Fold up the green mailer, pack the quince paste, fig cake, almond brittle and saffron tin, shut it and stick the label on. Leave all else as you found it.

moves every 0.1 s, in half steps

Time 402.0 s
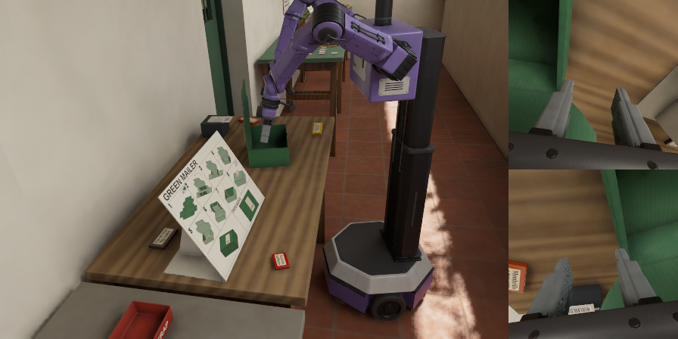C529 R501668684470595503484498401066e554545710 L499660596478597494500494400045e553552556

R468544626492538478500 L476458376508496466500e532530382
R464546626492538478500 L480460370508496466500e530534400
R462546624492540478500 L484464374508498468500
R460546624492540480500 L490474408506498476500
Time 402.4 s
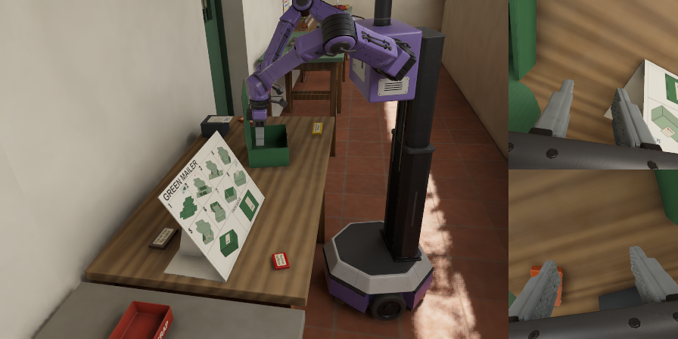C529 R494675704483598503463497407080e552556727 L495654576495600499501499400045e558556538

R456544622492540480500 L494486448
R456544622492538480500e496588552 L496496480
R456544622492538480500
R456544622494534484500
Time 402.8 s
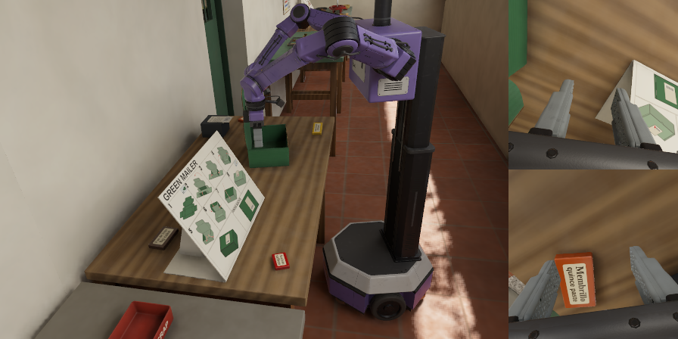C529 R486683723495600501443498418080e551570736 L495653572499600500502500400045e559558535

R458542616496528486500
R470530582498518492500
R482516546
hold
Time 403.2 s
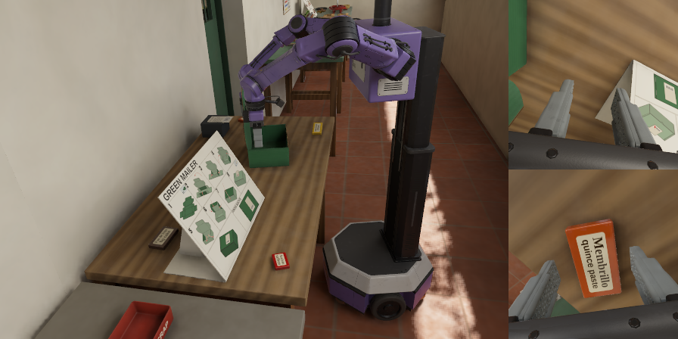C529 R481687736500600500435500424080e549582737 L495653572500600500502500400045e559558535

hold
hold
hold
R488518506
